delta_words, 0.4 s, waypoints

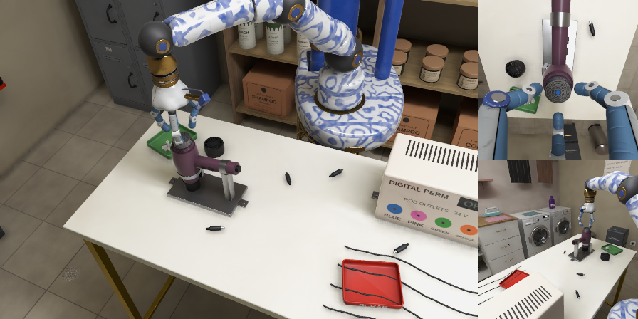R -211 714 816, 1 100 0, -80 1 -59, 54, tips 0 -35 147, 30 17 147, -30 17 147. Base. Camera 935, -6 71 70, 100 9 0

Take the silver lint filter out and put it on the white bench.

R down 24t500500500i500500500m500500500 B500500500
